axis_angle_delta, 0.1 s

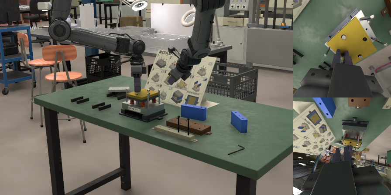R 154 -186 202, 47 61 -64, -88 27 -38, 13. L 207 27 123, -1 -1 -100, -91 -42 1, 15. Base. Camera -1355 -894 622, 84 47 -29, 48 -88 -2

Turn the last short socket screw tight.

right position: 0.1 0.2 0.0; rotation: 0.58 -0.80 -0.17 0.1
left position: -0.9 1.3 0.0; rotation: 0.67 -0.69 0.27 0.5; gripper: 1.4
base: 0.0 0.0 0.0
